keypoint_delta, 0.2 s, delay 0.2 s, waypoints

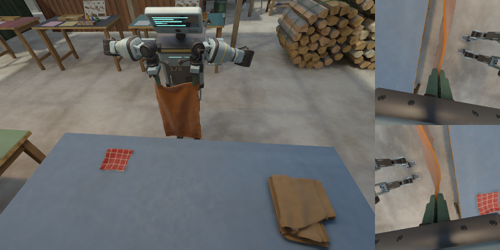R -195 563 898, 9 100 0, -8 1 -100, 3. L 18 558 884, -8 100 -2, 9 2 100, 2. Base. Camera 1736, -3 72 69, 100 4 0

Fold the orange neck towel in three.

R499548498500501505499501496 L499548499499499494500499503 B500500500
